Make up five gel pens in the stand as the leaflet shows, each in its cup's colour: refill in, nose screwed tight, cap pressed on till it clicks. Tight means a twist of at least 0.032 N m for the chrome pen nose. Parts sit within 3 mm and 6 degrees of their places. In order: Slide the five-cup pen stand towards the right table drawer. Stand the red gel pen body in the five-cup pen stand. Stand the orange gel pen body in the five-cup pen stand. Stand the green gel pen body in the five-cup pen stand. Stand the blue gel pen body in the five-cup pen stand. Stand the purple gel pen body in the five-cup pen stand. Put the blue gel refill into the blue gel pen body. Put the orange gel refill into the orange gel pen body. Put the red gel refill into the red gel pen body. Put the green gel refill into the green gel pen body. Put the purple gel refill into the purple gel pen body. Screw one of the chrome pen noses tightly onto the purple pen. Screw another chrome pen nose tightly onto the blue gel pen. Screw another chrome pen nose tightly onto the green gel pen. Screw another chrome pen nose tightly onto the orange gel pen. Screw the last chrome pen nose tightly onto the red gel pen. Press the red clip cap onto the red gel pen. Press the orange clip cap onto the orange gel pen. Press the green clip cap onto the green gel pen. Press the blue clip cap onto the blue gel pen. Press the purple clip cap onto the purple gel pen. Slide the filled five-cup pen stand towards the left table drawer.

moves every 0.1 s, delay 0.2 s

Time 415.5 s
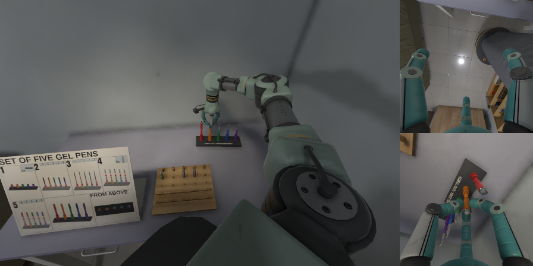C542 R515634417499600500501500600016t500484646i515508647m487508646e556558360 L393575243500600500572501570142t500582647i571459647m429459647e370535179 E455542

hold
Rt500499500
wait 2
R501493498
R501485497
R499472496500499500500
R497461495500496500500
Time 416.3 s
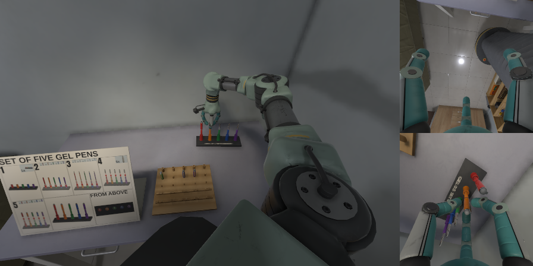C542 R515634417499600500501500600022t500481646i516510647m484509646e556558360 L393575243500600500572501570142t500582647i571459647m429459647e370535179 E455542

R490464487500484500500
R481476476500468500500
R472492466500453499500
R466501461501444499500
R464507458501439499500
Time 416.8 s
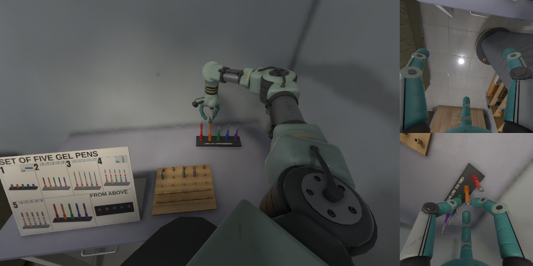C542 R511622412498600500478499598022t500481646i516510647m484509646e559554359 L393575243499600500572501570142t500582647i571459647m429459647e370535179 E455542

R463509457500438500500e491507502
R463510456500438500500e485506504
R462511456500438500500
R462511456500437500500
R462511456500437500500
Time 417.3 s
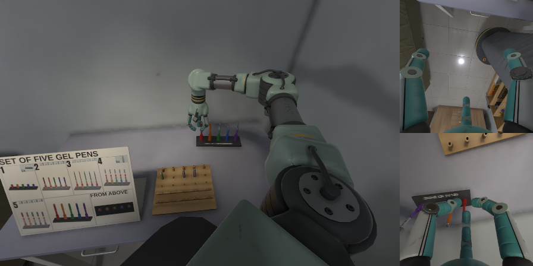C542 R496626395499600500411499546022t500481646i516510647m484509646e557556360 L393575243500600500572501570142t500582647i571459647m429459647e370535179 E455542

R462511455500437500500
R461511455500438500500
R461510454500438500500
R461511454500438500500
R461511454500438500500
